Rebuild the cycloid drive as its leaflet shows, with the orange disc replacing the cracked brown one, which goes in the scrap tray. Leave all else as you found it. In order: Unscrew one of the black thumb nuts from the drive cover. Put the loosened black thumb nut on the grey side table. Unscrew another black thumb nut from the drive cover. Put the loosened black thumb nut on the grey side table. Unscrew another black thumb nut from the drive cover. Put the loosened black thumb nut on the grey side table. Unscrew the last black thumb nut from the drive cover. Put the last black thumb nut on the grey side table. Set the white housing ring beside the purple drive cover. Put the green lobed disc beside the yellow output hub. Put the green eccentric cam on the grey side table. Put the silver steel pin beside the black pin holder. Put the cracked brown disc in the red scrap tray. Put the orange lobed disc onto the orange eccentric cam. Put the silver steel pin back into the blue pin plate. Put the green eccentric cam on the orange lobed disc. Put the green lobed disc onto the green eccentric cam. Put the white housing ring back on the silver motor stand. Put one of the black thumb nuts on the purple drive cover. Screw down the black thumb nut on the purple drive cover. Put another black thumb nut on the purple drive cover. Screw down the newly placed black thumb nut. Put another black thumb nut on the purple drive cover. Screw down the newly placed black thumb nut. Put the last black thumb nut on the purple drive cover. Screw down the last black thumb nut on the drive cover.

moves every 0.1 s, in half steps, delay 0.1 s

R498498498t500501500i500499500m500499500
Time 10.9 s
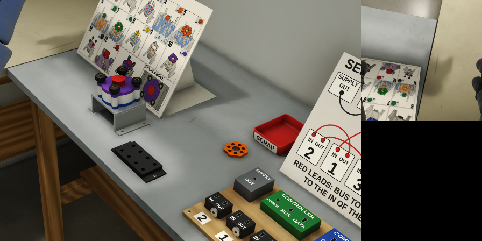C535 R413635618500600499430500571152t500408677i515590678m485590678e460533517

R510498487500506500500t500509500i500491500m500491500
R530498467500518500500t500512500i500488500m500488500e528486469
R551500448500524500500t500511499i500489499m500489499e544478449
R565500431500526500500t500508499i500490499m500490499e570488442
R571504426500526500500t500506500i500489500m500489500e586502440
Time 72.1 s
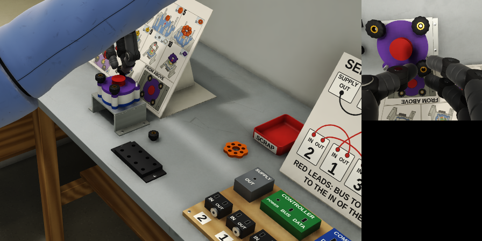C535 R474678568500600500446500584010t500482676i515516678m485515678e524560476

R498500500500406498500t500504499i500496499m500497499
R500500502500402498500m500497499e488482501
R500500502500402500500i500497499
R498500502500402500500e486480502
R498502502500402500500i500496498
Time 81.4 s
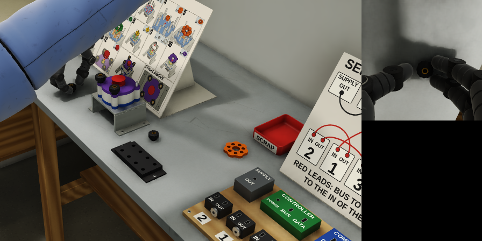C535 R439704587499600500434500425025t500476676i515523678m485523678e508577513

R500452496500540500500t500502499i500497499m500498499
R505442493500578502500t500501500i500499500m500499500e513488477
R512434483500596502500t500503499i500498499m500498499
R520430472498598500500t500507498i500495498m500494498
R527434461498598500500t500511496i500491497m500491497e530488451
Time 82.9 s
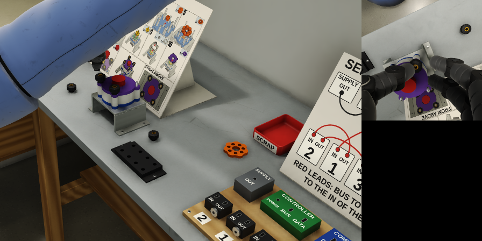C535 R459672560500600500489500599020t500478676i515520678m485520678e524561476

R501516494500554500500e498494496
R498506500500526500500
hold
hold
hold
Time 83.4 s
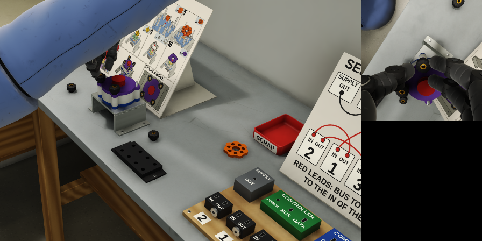C535 R461675558500600500530500595020t500478676i515521678m485520678e524560475

R496510500t500501500
R498522500t500504499i500497500m500498500
R498518500500498500500t500505500i500496500m500496500
R498508500500494500500i500496500
R496500500500492500500t500504500i500496500m500496500
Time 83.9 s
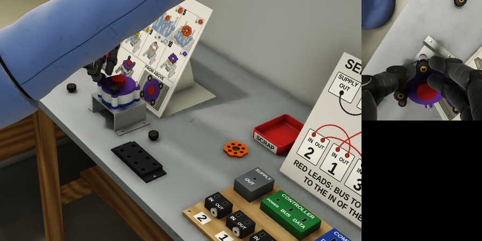C535 R461679558500600500529500596015t500481676i515519678m485519678e525562476

R496498500500488500500t500499500i500496500m500496500
R498500500500456498500t500502500i500499500m500499500e496494498
R500500500500422498500t500504498i500498499m500498499
R500498500500406500500t500505498e493486495
R500498500500404500500t500506498i500496498m500498499
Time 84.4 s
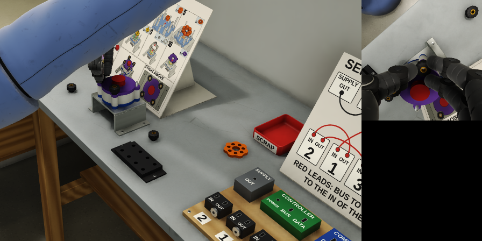C535 R461679558500600500496500600010t500483676i515516678m485515678e524561475

R500498500500404498500t500505499i500496499
R500500502500404498500e492488499
R498500502500404500500
R498500502500404500500e492486497
R500500502500404500500
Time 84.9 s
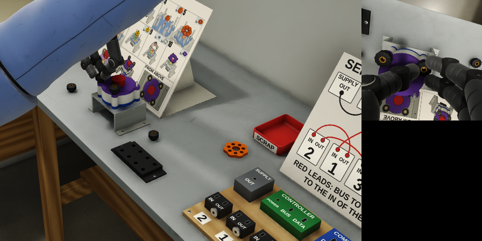C535 R462679558500600500418500558007t500485676i515514677m485515677e522556474

R498500504500404498500e490486501
R498500504500404498500
R496500503500404500500e490486501
R496502503500406500500
R496500502500406498500e488484503
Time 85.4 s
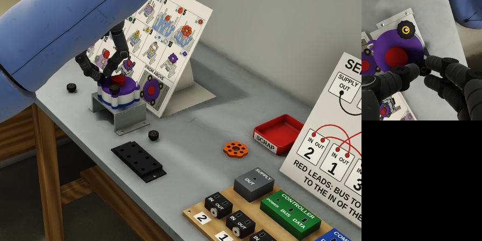C535 R462679559500600500404500470006t500485676i515514677m485515677e518551474

R496500502500404498500
R494502501500404500500e488484501
R494500501500404500500
R494500501500404500500
R494502501500404500500e488486501
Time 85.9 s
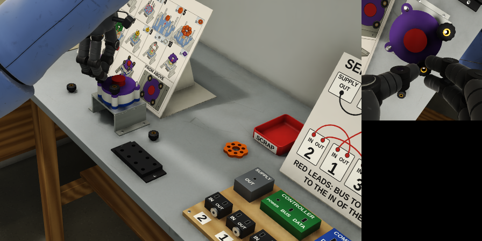C535 R462678560500600500464500407006t500486676i515514677m485514677e514545475

R494500499500404500500
R494500497500404500500e486484500
R494502499500404500500
R494502497500404500500e486484500
R494500497500404500500
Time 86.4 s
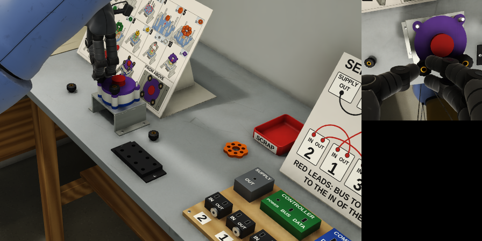C535 R461678560500600500552500415006t500486676i515514677m485515677e509540475

R496500498500404500500e484484498
R496502498500404500500
R497502496500404500500
R498500496500404500500e484482498
R498502496500406500500
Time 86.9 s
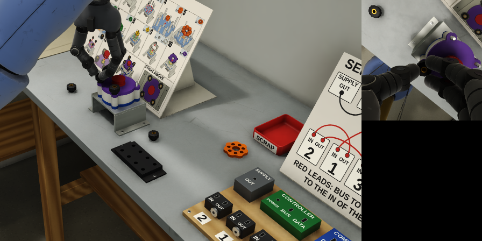C535 R461678559500600499599500489006t500486676i515514677m485515677e504535475

R496502498500406500500
R498500498500406500500e482484500
R498502498500436500500
R498502498500476500500
hold
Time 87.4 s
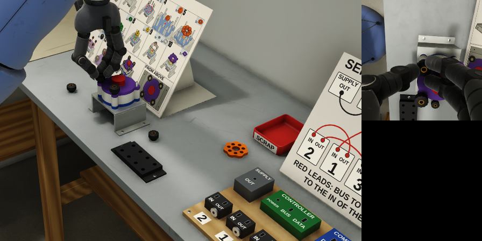C535 R461678558500600500576500564006t500486676i515514677m485515677e499530474

hold
R498498500500504500500t500502500
R498496500500512498500t500501500i500499500m500499500
R496496502500544498500t500499500i500501500m500501500
R496498502500578500500t500497500i500503500m500503500e520518500
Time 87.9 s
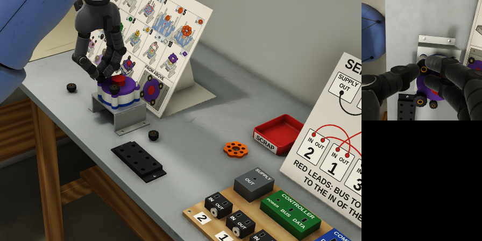C535 R461678558500600500577500563006t500486676i515514677m485515677e499530474

R498498502500592500500
R498498502500594500500t500498500m500501500e524522503
R496498503500596500500m500499500
R496498503500598500500t500498500i500501500m500500501e522522501
R498498502500598500500
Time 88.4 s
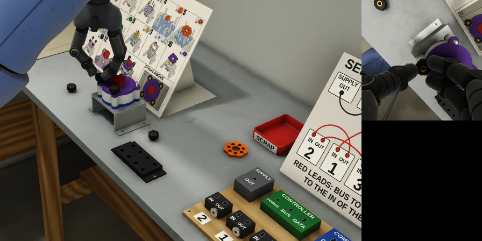C535 R461678559500600500599500486011t500483676i515517678m485517677e504535474

R500498502500598500500t500498500i500501500m500501500e522522501
R500498502500598500500m500501500
R498500502500598500500e520524502
R500498502500598500500
R500496502500598500500i500501500e520522500
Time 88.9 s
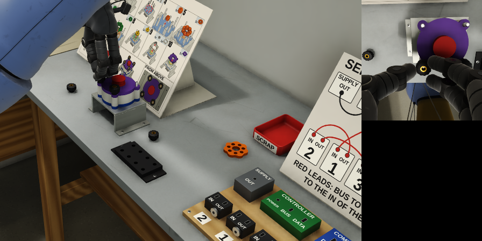C535 R461678560500600500547500412015t500481676i515518678m485518678e510540474

R500498500500598500500
R498498500500596500500e518522502
R500500498498596500500
R500498498500594500500e516522500
R500498498500594500500
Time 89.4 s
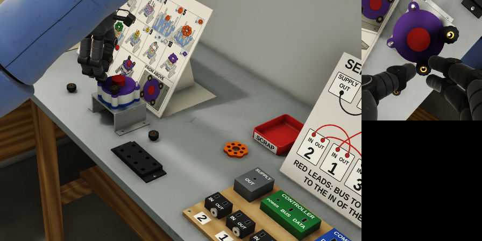C535 R462678560500600500458500409015t500481676i515519678m485518678e515546474

R498498498500594500500e516522500
R498498500500594500500
R498498498500594500500e512520501
R496498498500594500500
R496498498498594500500e514520502
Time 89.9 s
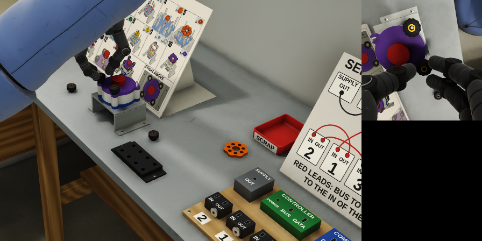C535 R462678559500600501403500476015t500481676i515519678m485518678e519551474

R496498498498594502500
R496498498500594500500e514520500
R496498498500594500500
R494498497500594500500e512518499
R496498498500594500500
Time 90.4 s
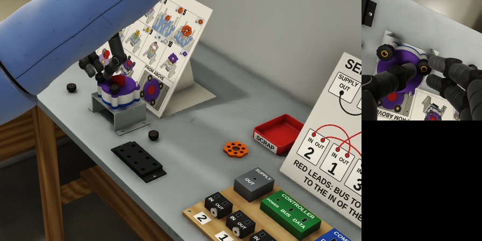C535 R462678558500600500421500561015t500481676i515519678m485518678e522556474

R496498500500594500500e510518501
R494500499500594500500
R494498499500594500500e510518503
R494498501500594500500
R496498502500580500500t500504500i500496500m500496500e508516503
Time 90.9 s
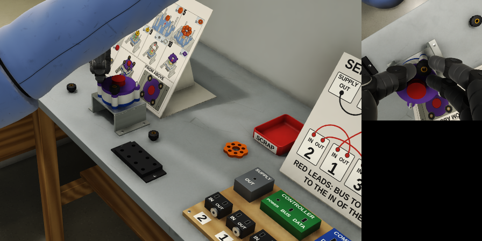C535 R461678558500600500498500600015t500481676i515519678m485518678e524560475

R496502500500542500500
R496502500500508500500t500504500i500496500m500496500
R496502500500496500500t500500499i500501500m500500499
R498500500500482500500t500503499i500498499m500498499
R498500500500448500500e500496496
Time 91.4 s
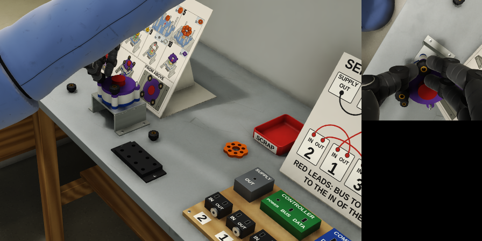C535 R461678558500600500533500595009t500484676i515516678m485515678e525562476

R498500500500420500500
R500500500500408500500t500503499i500497499m500498500e495488495
R500500500500406500500
R500500502500406498500
R500500502500406498500t500503499e492486499
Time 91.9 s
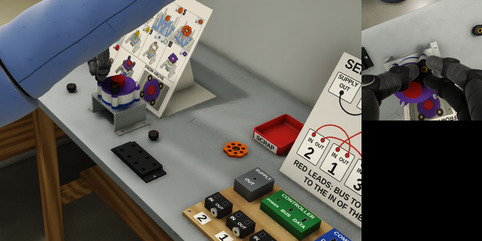C535 R462678558500600500465500594007t500485676i515515677m485514677e524559475

R498500502500406500500
R498500502500406500500e492486497
R498500502500406498500
R498500502500406498500
R498500502500404500500e490488499
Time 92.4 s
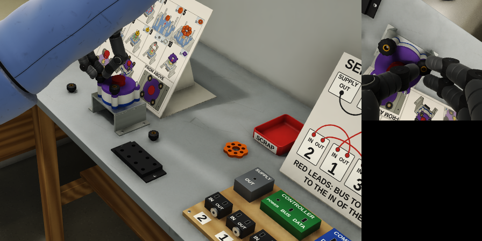C535 R462678559500600500405500532006t500485676i515515677m485513677e521554475

R498500502500404500500
R496500502500402500500e488484501
R496500502500402500500
R496500502500402498500e488484503
R496500502500402498500
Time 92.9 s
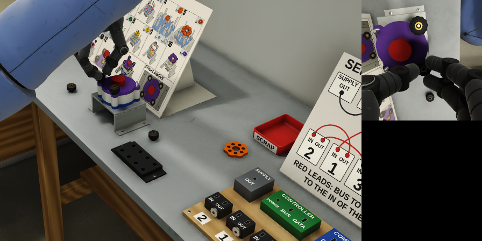C535 R462678559499600500417499444006t500485676i515514677m485513677e517549474

R496500502500404500500e486484500
R496500502500404500500
R496500500500402498500
R496500500500402500500e486484500
R496500500500404500500
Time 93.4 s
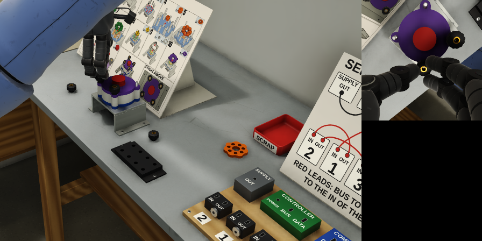C535 R461678560500600500494500400006t500485676i515515677m485513677e513544475

R496500500500402500500e486482500
R496500500500402500500
R496500498502404500500e484482498
R496500498502404500500
R496502498500402498500
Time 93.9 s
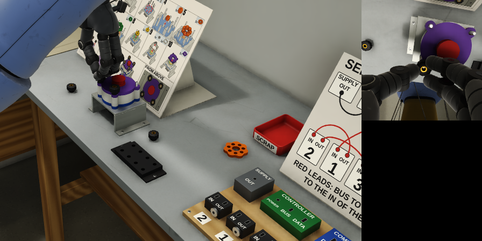C535 R461678559500600500576500435006t500485676i515515677m485513677e508538475

R496502498500402498500e484484502
R496500498500404500500
R498500498500404500500e484484498
R498500498500402500500
R498500498500404500500e482484500
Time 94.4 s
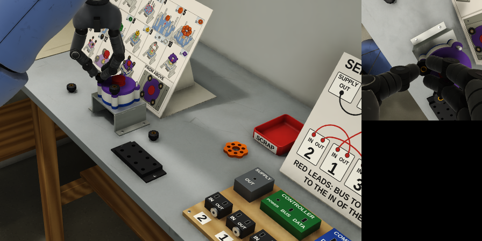C535 R461678559500600500598500521006t500486675i515515677m485513677e502533474

R498500500500430500500
R496500500500468500500
hold
Rm500498499
hold
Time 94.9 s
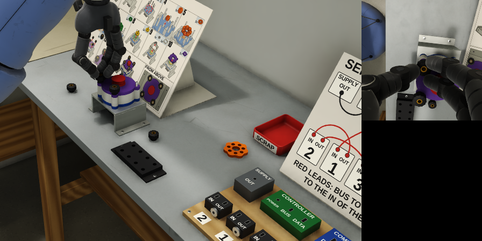C535 R461678558500600500575500566006t500486675i515515677m485513677e499530474

R496500500500502500500t500501500i500499500m500499500
R496496500500506500500t500499500i500501500m500500501
R496496502500530500500t500498500i500502500m500502500
R496496502500566500500t500497500i500502500m500502500
R498498502500588500500t500498500i500501500e520520500
R498498504500594500500m500502500
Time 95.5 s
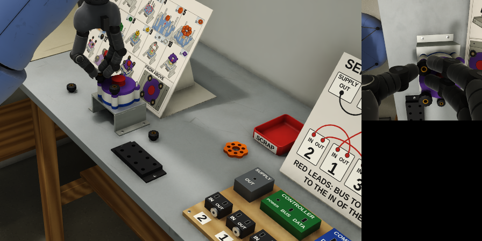C535 R461678558500600500589500546009t500484675i515516677m485515678e501531474

R496498503500596500500t500498500i500501500m500502500e522522503
R496498502500596500500t500498501i500501501m500502500
R498498502500598500500t500498501i500502501m500502500e522522501
R500498502500598500500
R498498502500598500500t500499500
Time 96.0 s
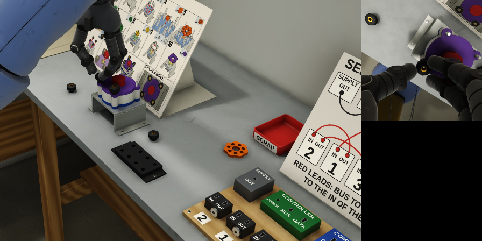C535 R461678559500600500590500457014t500481676i515518678m485518678e506537474

R498498502500598500500e520522502
R500498502500598500500
R500498502500598500500e518522502
R500500500500598500500
R500498500500598500500e518522500
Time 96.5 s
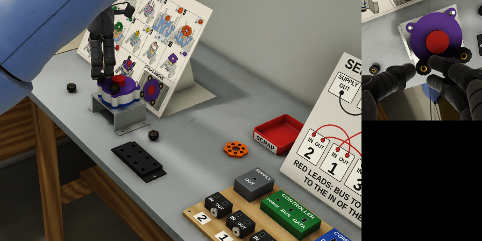C535 R461678560500600500519500402016t500480676i515518678m485518678e512542474

R500498500500596500500
R498498500498594500500
R498498498498594500500e516520500
R500498498500594500500
R498498498500594500500e516520498
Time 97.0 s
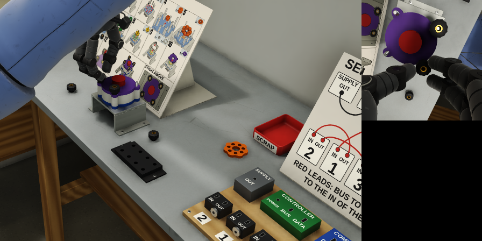C535 R462678559500600500434500425016t500480676i515518678m485518678e516548474

R498498498500594500500
R498498500500594500500e514520500
R498498498500594500500
R496498498500594500500e514520500
R496498498500594500500
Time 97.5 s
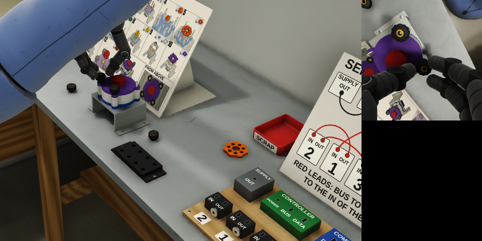C535 R462678559500600500400500504016t500480676i515518678m485518678e520553474

R496498498500594500500e512518501
R496498498500594502500
R494498497500594502500e512520501
R494498497498594500500
R494498499498594500500e509518505
